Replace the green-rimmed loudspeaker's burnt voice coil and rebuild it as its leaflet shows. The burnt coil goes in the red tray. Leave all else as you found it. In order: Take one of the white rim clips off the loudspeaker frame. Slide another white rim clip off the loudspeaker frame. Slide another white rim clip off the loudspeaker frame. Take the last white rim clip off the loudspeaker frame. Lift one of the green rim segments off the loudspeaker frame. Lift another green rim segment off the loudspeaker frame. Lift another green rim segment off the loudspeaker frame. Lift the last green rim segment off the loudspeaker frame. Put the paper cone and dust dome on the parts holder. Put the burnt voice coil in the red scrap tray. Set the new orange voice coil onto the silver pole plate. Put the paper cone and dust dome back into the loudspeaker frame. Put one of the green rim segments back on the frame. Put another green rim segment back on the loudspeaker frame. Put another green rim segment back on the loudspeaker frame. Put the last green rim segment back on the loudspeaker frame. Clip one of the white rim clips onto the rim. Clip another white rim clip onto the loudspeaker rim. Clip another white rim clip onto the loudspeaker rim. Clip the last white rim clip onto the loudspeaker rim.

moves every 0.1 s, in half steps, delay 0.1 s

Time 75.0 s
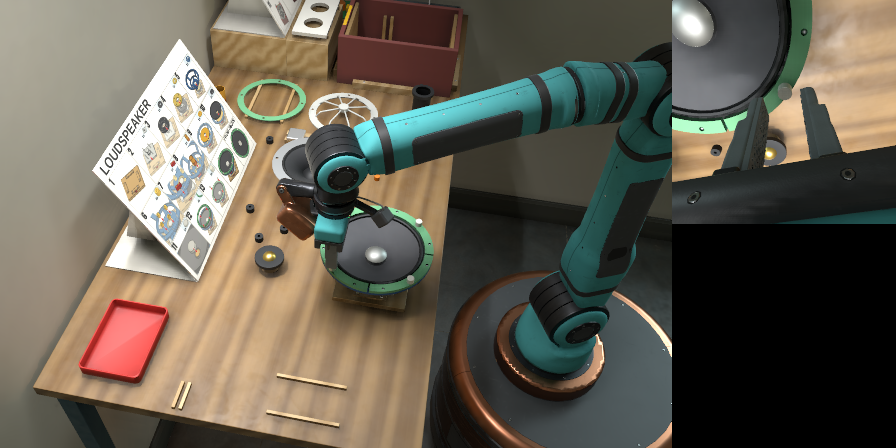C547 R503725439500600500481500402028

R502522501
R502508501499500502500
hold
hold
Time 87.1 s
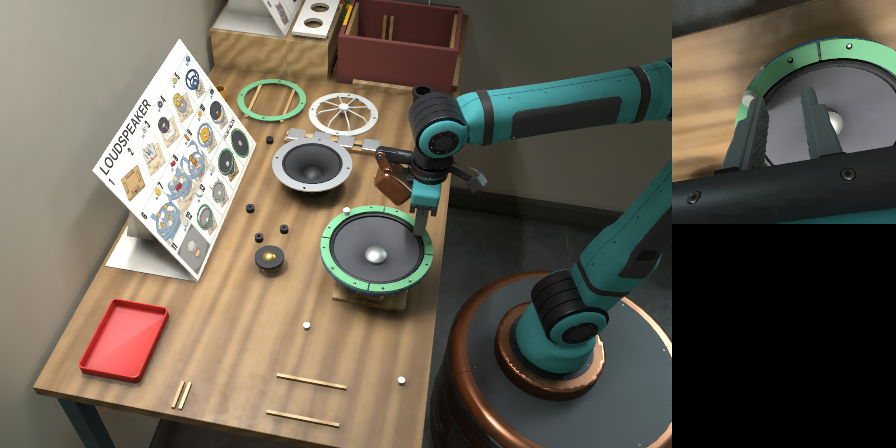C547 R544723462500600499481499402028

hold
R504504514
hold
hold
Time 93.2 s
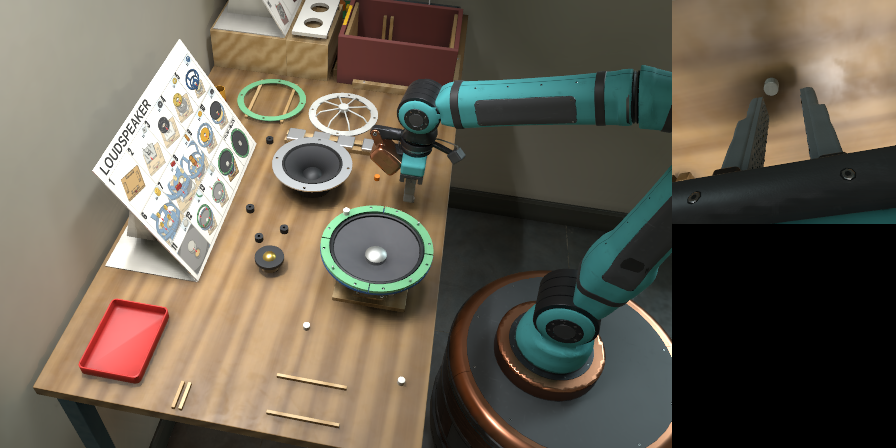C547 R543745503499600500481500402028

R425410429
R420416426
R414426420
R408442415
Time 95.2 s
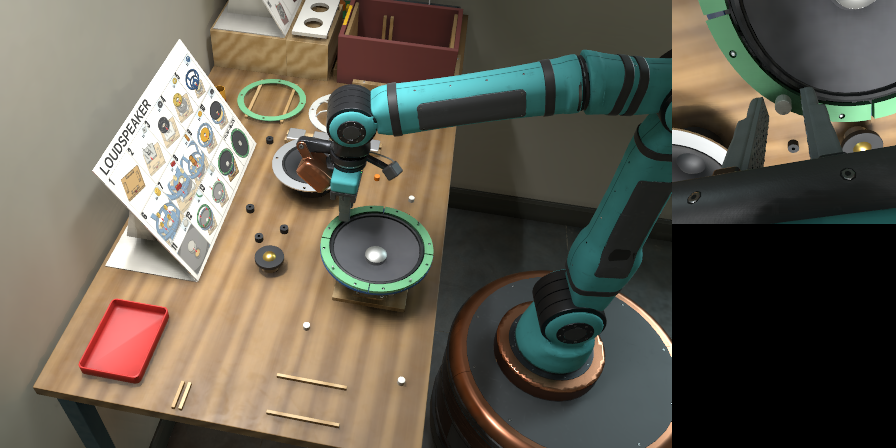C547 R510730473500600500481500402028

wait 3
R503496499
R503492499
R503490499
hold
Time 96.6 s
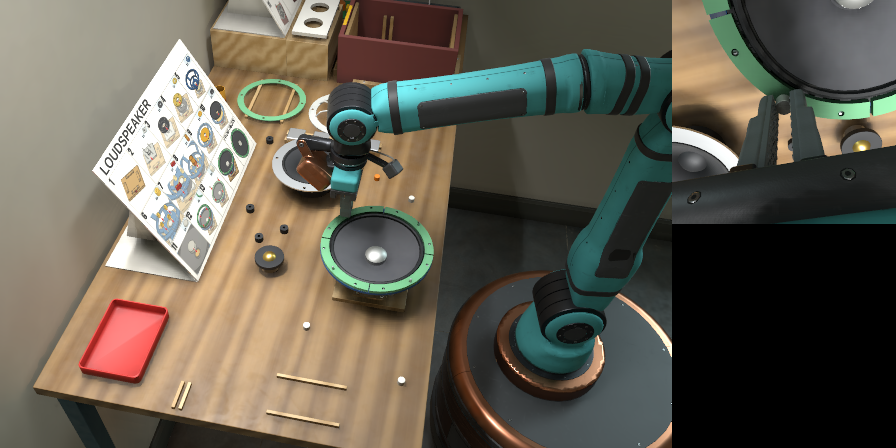C547 R510729473500600500481500402012

R498478499
R479466497
R452466496
R426494493
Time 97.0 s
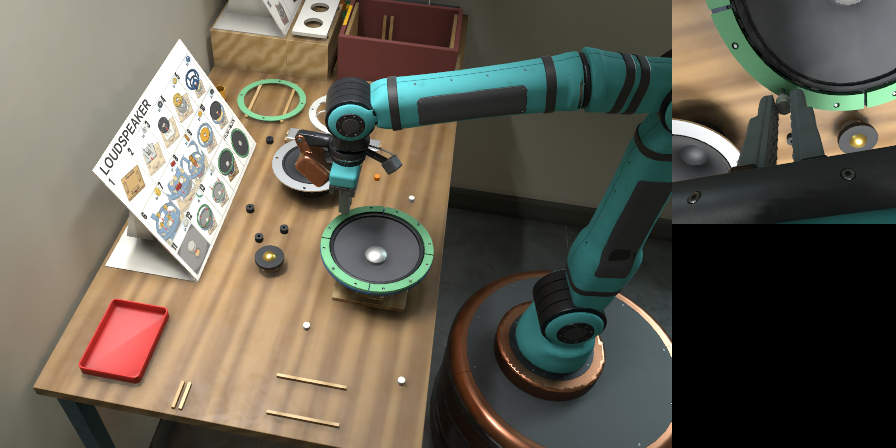C547 R507725473500600500481500402012

R415528492
R426568493
R443592496
R458608497
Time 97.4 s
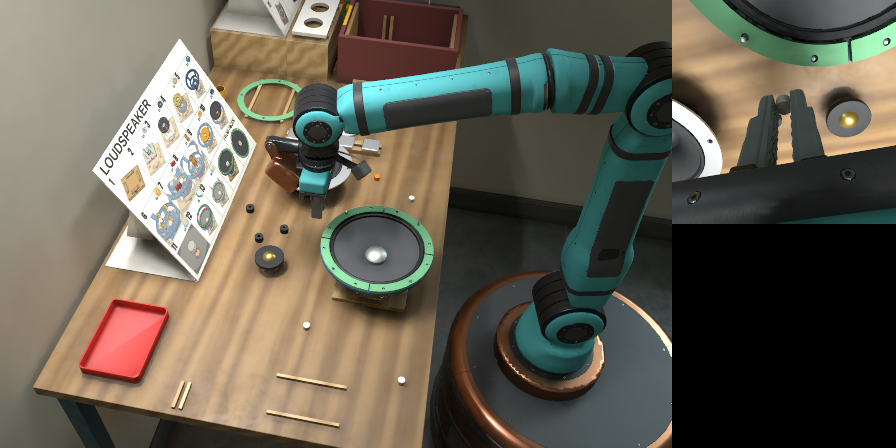C547 R494733472500600500481500402012

R467610498
R479600497
R488580498
R496552500
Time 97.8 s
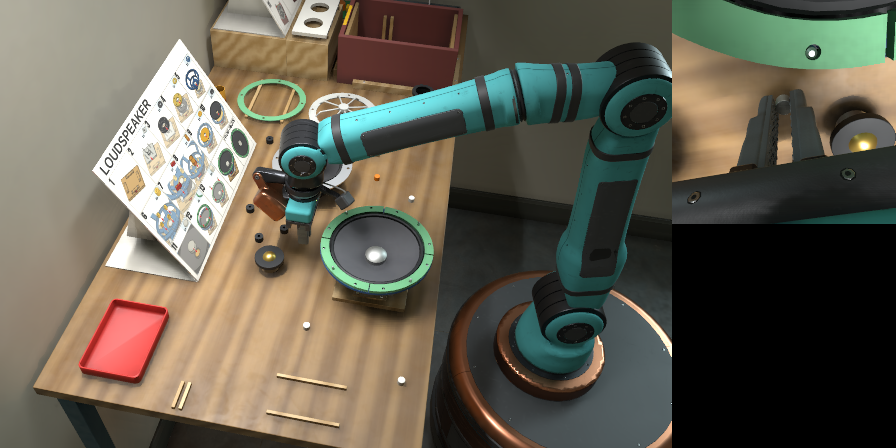C547 R489751471500600500481500402012

R500528500
R502512501
hold
hold
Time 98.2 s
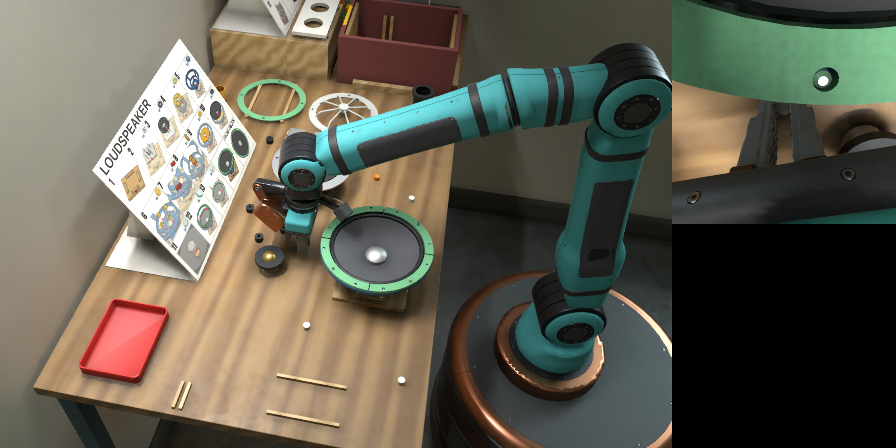C547 R489754471500600500481500402012

R502498501500500500516
hold
hold
hold
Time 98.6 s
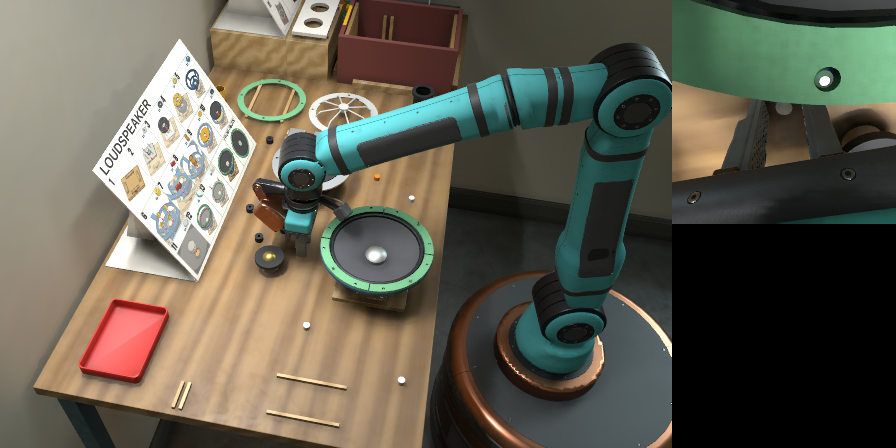C547 R489754471500600500481500402028

hold
R501486498
R501472498
R504446497500502500500
R506422494500504500500
R510398482500512500500
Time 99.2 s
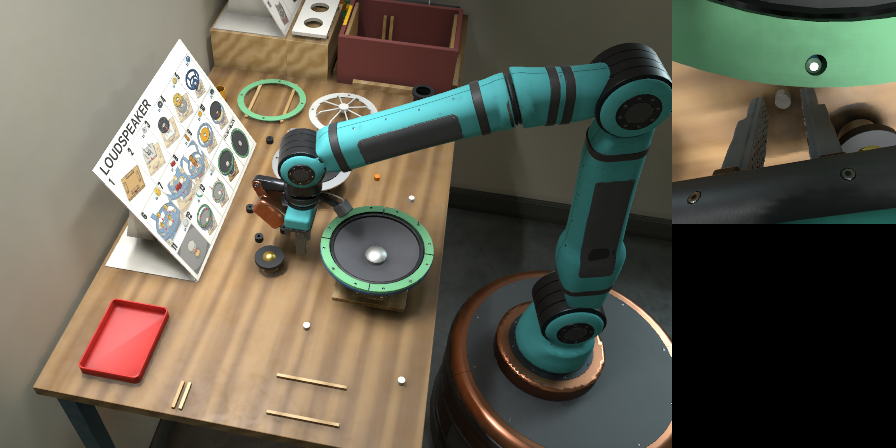C547 R489749471500600500481500402028

R515388469500522500500
R522394455500532500500
R527410447500538500497
R530432441500542500500
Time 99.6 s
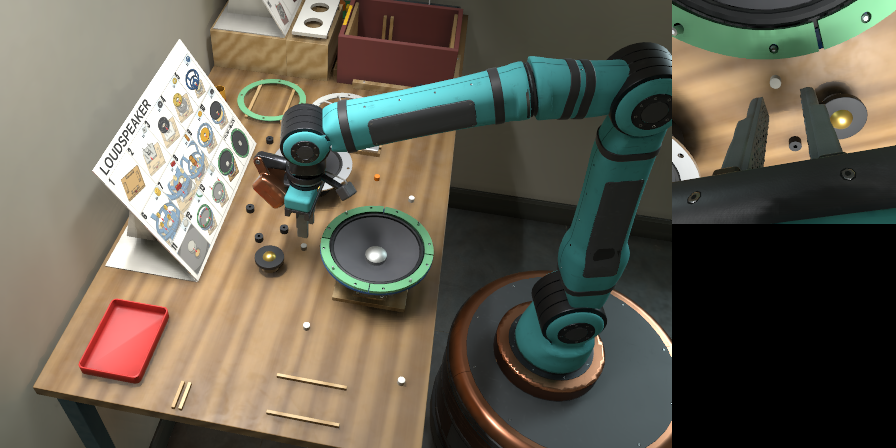C547 R491732466500600500468500405028

R530452437500542500500
R530474437498544499500
R530486437498544499500
R529492439498544499500
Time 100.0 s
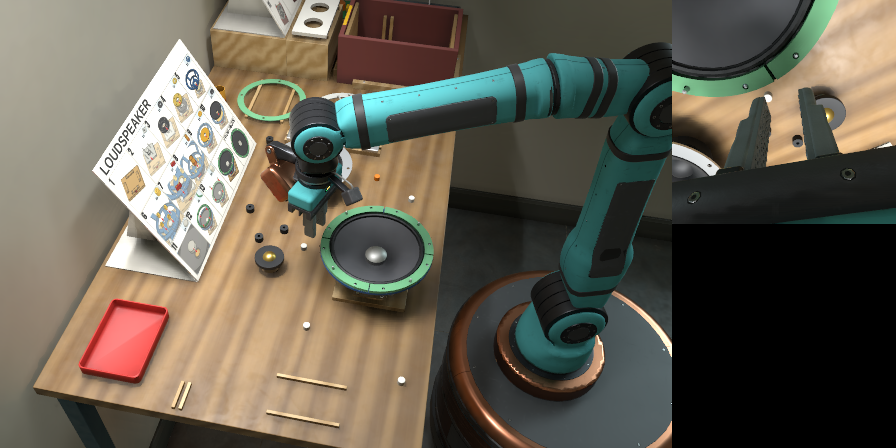C547 R496725455500600500446500416025

R529496439500542500500
R529498439500542500500
R528500440500542500500
R524508452498534499500
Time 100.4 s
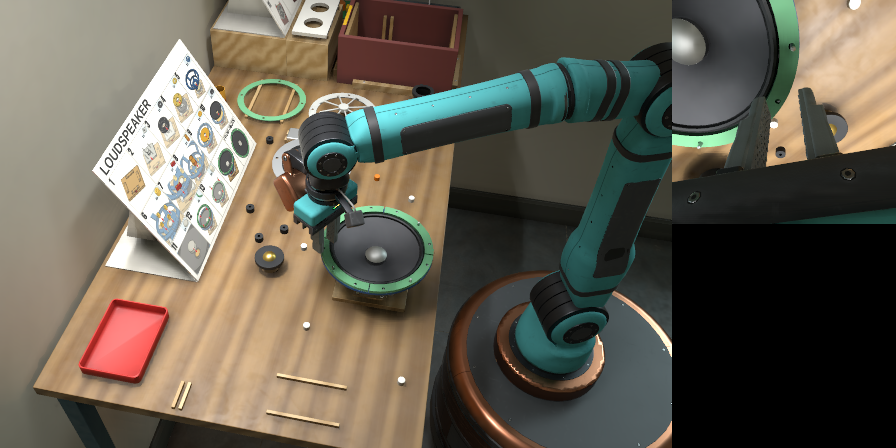C547 R501724445500600500426500432025

R518516464498526499500
R511516481
hold
hold
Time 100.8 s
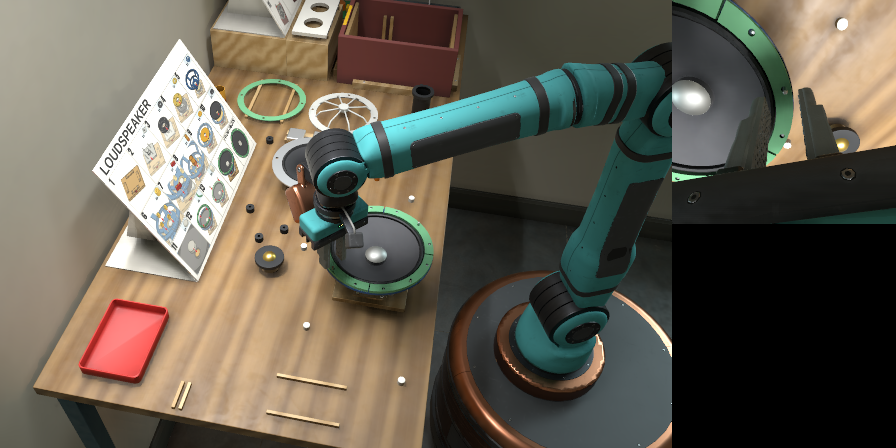C547 R503727439500600500417500444025

R503498499
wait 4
R504496502
hold
hold
R504508502
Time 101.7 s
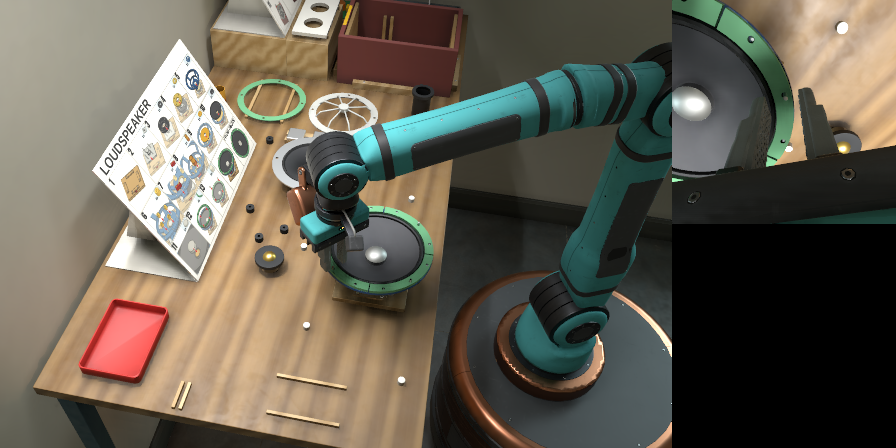C547 R504727439500600500417500444025

R504520502
R504522502
R504518502
hold
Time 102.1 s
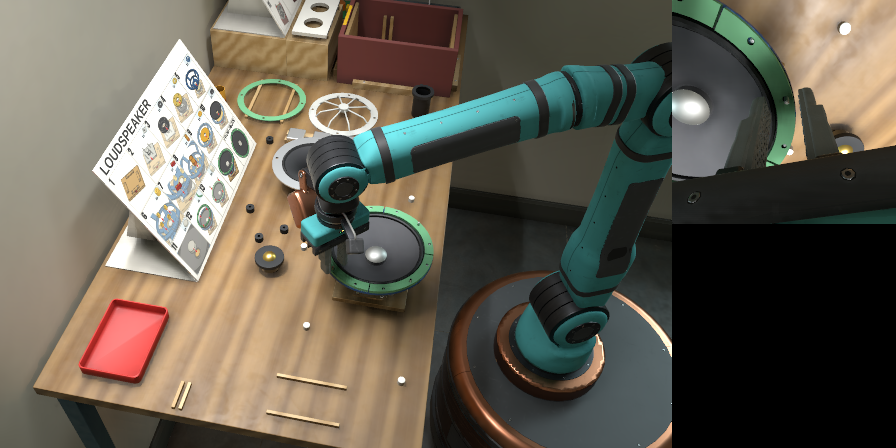C547 R504730439500600500417500444025

hold
hold
R502498501500500500475
hold
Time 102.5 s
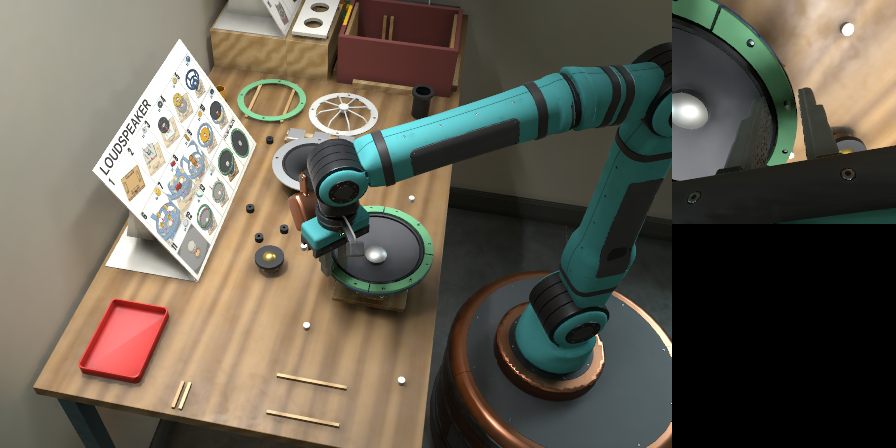C547 R504731439500600500417500444021

hold
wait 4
R502492501
R502486501
R502472501
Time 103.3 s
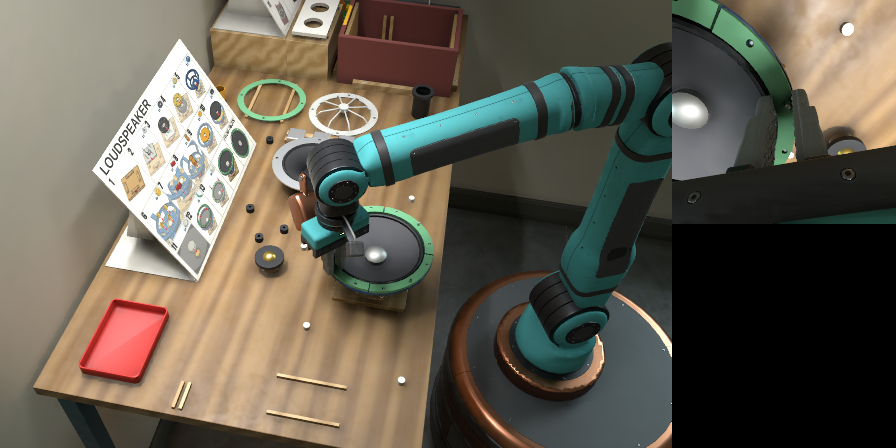C547 R504730439500600500417500444015

R499464497499498502500
R479466484499492502500
R455482466500486500500
R432510449500480500500
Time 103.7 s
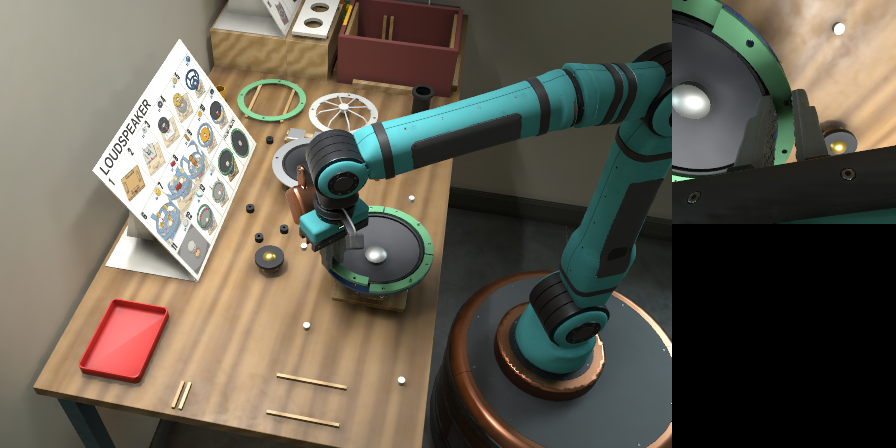C547 R501725437500600500419499441015

R421536440500476500500
R421560440500476500500
R426576443499478502500
R437592454499482502500
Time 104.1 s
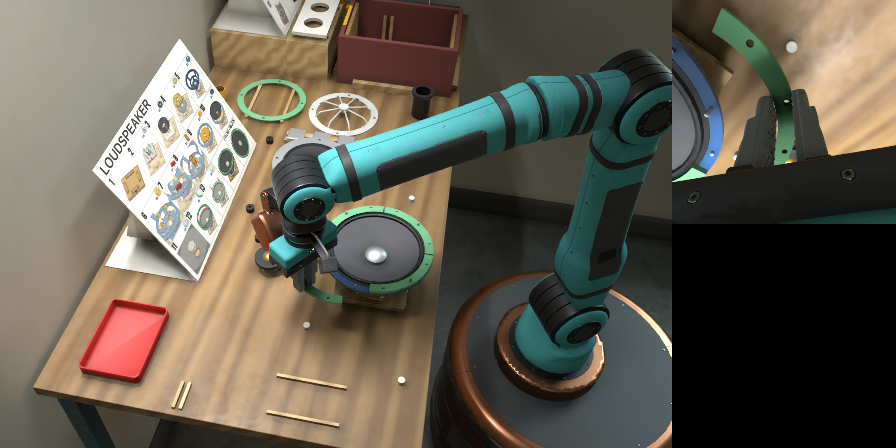C547 R488734427501600500428501430015

R447598459499484502500
R463592472499488502500
R476578482499492502500
R489552491
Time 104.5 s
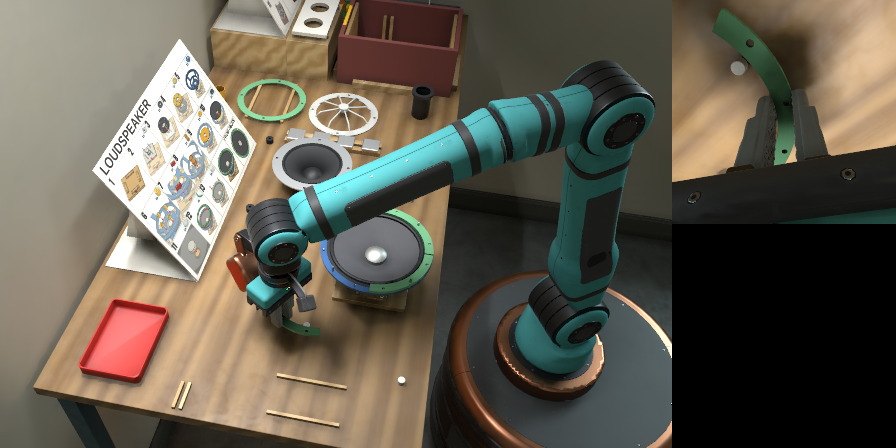C547 R480750421500600500434500425015

R496528498
R500510500
R502502501500500500500
hold
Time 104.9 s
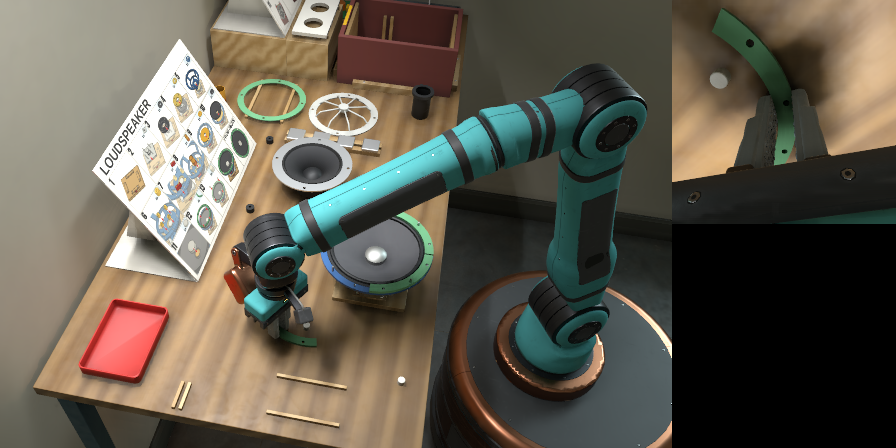C547 R479754420500600500434500425015

hold
hold
R502498501500500500511
hold
hold
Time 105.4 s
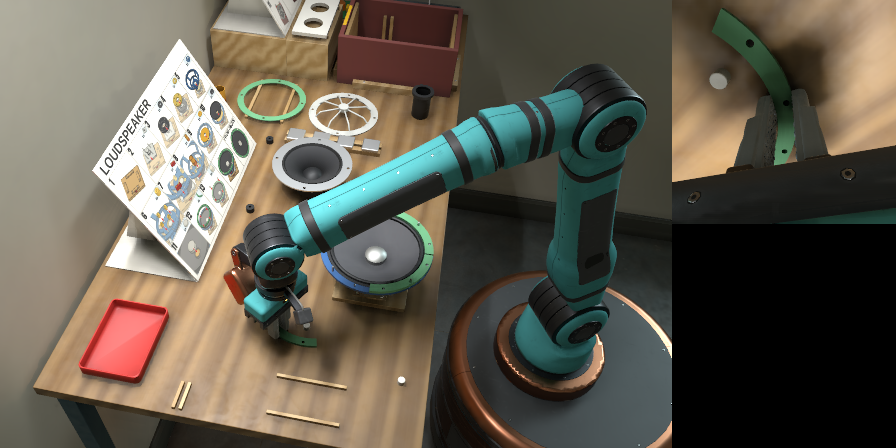C547 R479754420500600500434500425026

hold
R502490501
R502478501
R511460504500494500500
R528438507500482500500
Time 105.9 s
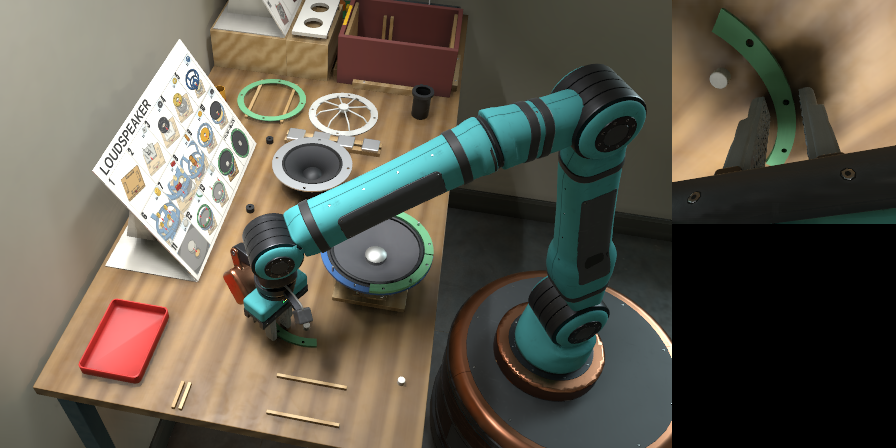C547 R479752420500600500434500425026

R551418512500468500500
R572406515500456500500
R588402519500446500500
R597406519500440500500
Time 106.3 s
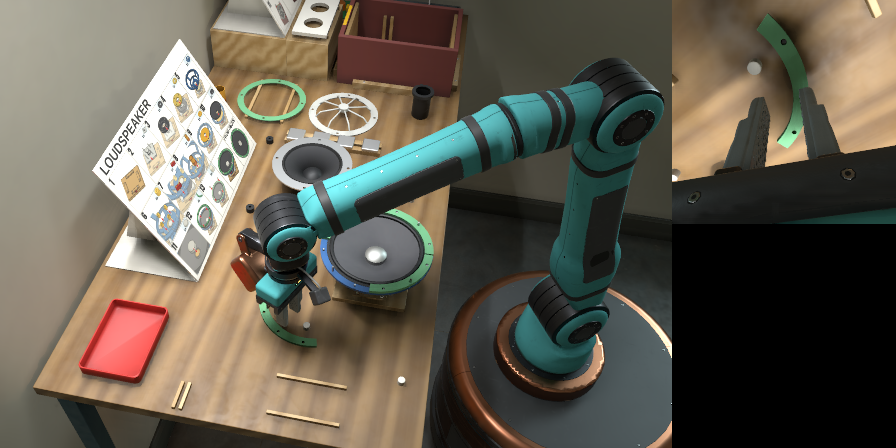C547 R487739422500600500450500414026

R607418522500432500500
R617436524500426500500
R627458527500420500500
R633476528500418500500
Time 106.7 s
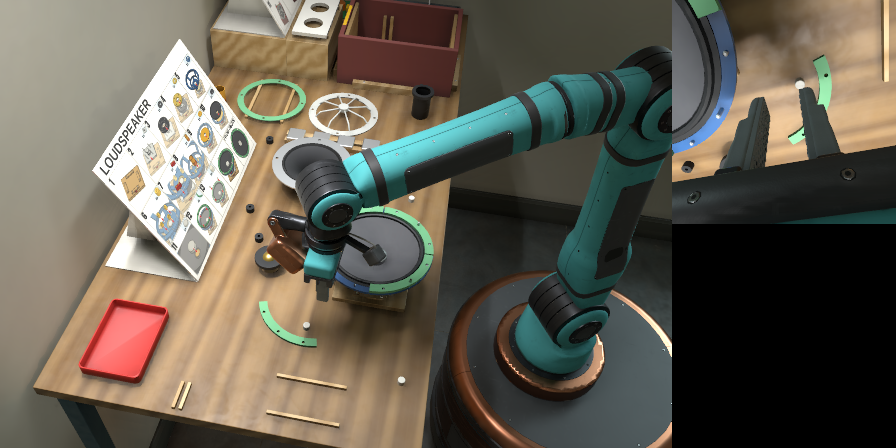C547 R505726426499600500487500401026

R635490529500416500500
R635496529501414498500
R621502526501422498500
R597510519501438498500
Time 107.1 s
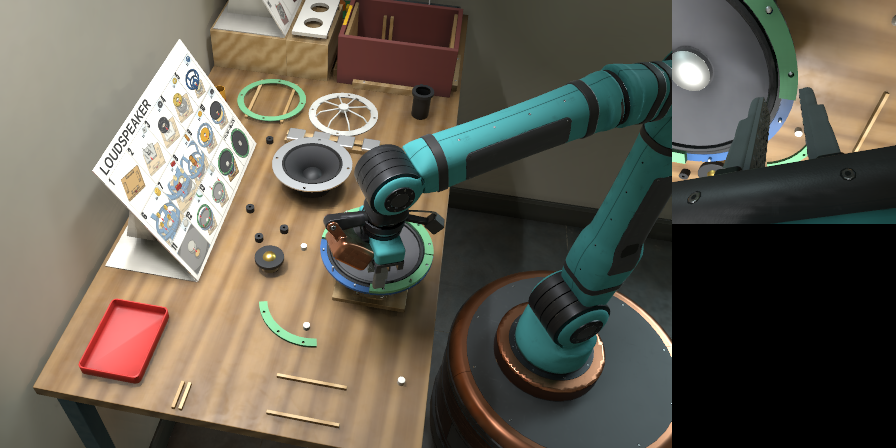C547 R527725430499600500536501407026

R564512512498460499500
hold
hold
hold
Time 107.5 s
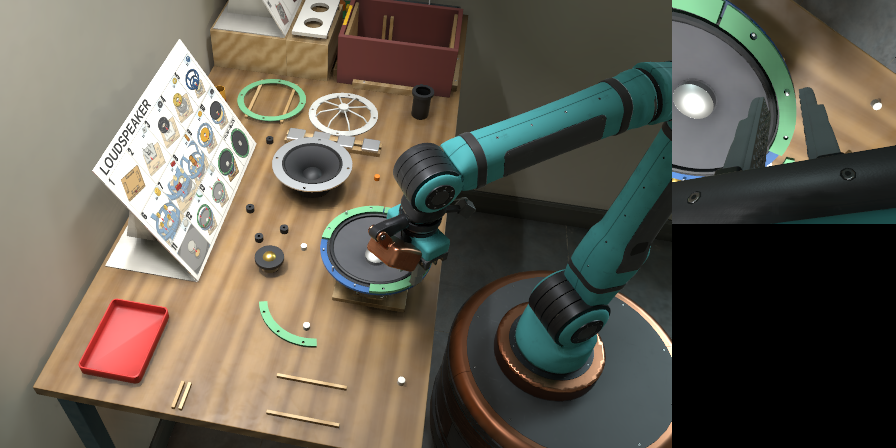C547 R538727433499600500556500417026

hold
R502510501
R502522501
R502524501
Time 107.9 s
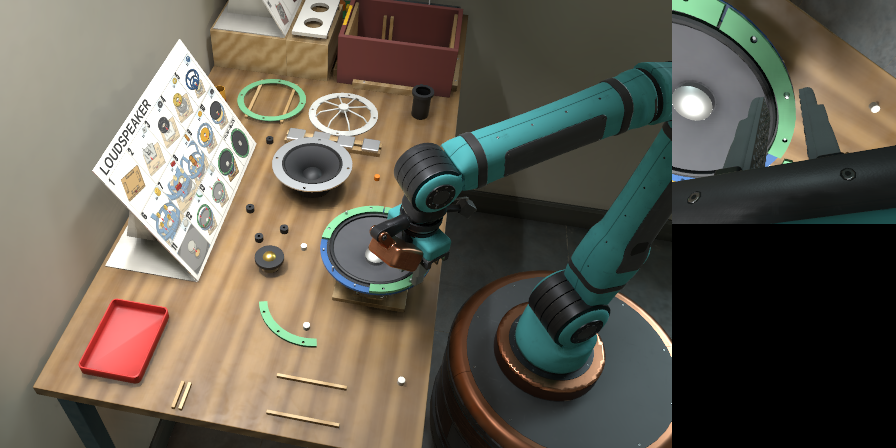C547 R538728433500600499556500417026

R503518499
hold
hold
R502500501
